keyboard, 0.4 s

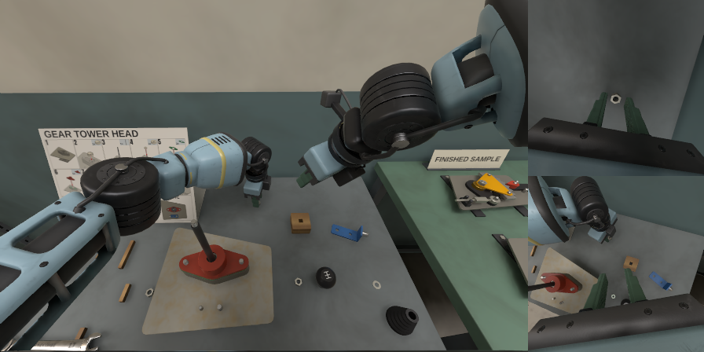R 95 294 282, -24 90 36, 85 2 53, 31. L -23 550 422, 1 100 1, 23 -1 97, 31. Base. Head 0 46. Camera 1334, 0 72 70, 100 0 0

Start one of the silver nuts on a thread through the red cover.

L> f10
